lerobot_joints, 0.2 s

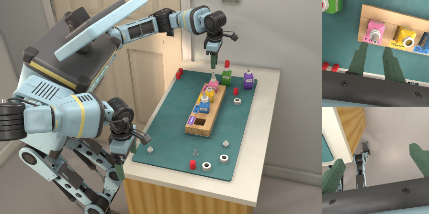R joints 9 126 25 128 117 -70 48, 384 -314 194, 0 0 -100, 0 -100 0, 110. L joints 120 51 -75 86 89 -105 30, 562 350 194, 0 0 -100, -7 -100 0, 28. Torso joints 380. Base. Camera 776 -1111 1074, -25 76 -60, 96 27 -6
{"right_j1.pos": 8.5, "right_j2.pos": 126.2, "right_j3.pos": 24.9, "right_j4.pos": 128.4, "right_j5.pos": 117.3, "right_j6.pos": -69.8, "right_j7.pos": 47.9, "right_grip.pos": 100, "left_j1.pos": 119.7, "left_j2.pos": 51.1, "left_j3.pos": -75.2, "left_j4.pos": 85.6, "left_j5.pos": 89.3, "left_j6.pos": -105.4, "left_j7.pos": 30.4, "left_grip.pos": 25, "t1.pos": 379.9, "forward.pos": 0.0, "left.pos": 0.0, "turn_left.pos": 0.0}

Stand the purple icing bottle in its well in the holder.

{"right_j1.pos": 8.5, "right_j2.pos": 126.3, "right_j3.pos": 24.9, "right_j4.pos": 128.4, "right_j5.pos": 117.4, "right_j6.pos": -69.8, "right_j7.pos": 48.0, "right_grip.pos": 100, "left_j1.pos": 119.7, "left_j2.pos": 51.2, "left_j3.pos": -75.2, "left_j4.pos": 85.7, "left_j5.pos": 89.2, "left_j6.pos": -105.3, "left_j7.pos": 30.4, "left_grip.pos": 25, "t1.pos": 379.9, "forward.pos": -0.1, "left.pos": 1.9, "turn_left.pos": -1.4}
